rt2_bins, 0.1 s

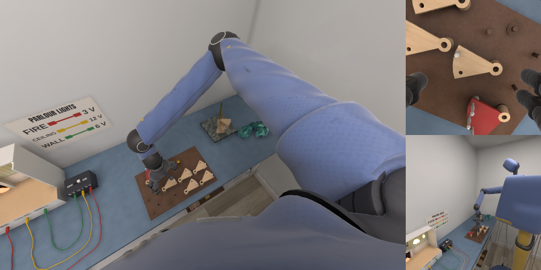R 467 96 108, 2 -3 -100, -62 78 -4, 117, tips 0 -71 176, 15 69 178, -15 69 178. Base. Head -14 54. Camera 128 -21 934, 56 -14 -82, -25 -97 0

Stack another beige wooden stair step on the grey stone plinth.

0 127 128 119 128 128 128 103 128 131 128 128 124 128 128 124 128 128 128 128 128 128
